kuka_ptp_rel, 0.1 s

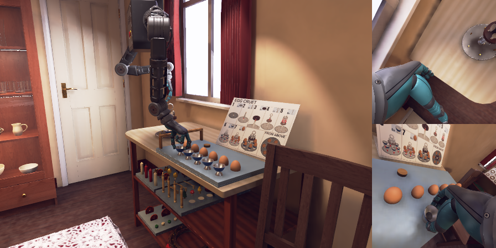R joints -35 74 -56 93 -51 -47 161, 80 -530 63, -1 0 -100, 83 -56 -1, 42, tips 15 19 124, 24 76 125, 6 76 125, -10 41 59. L joints -39 19 -7 138 9 -104 12, 143 242 243, -70 11 -71, -71 5 70, 96, tips 15 12 123, 21 -106 124, 4 -106 125, -13 -107 122. Torso joints 674. Base. Camera -224 -1690 436, 27 94 -21, 96 -28 -1

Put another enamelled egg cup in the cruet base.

R: PTP_REL {A1 -0.41, A2 0.95, A3 0.02, A4 1.24, A5 0.46, A6 -0.57, A7 -0.06}
R: GRIP(27.4)
